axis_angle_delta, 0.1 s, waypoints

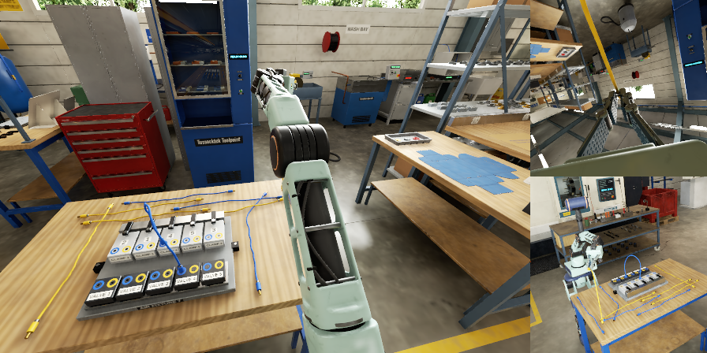R 886 -178 518, 79 -59 -17, 60 80 0, 9. Base. Head -12 33. Camera 7 117 670, 82 -17 -55, -20 -98 0

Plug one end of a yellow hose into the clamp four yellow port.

position: 0.0 0.0 -0.1; rotation: 0.46 0.54 -0.71 0.1; gripper: 0.0
base: 0.0 0.0 0.0
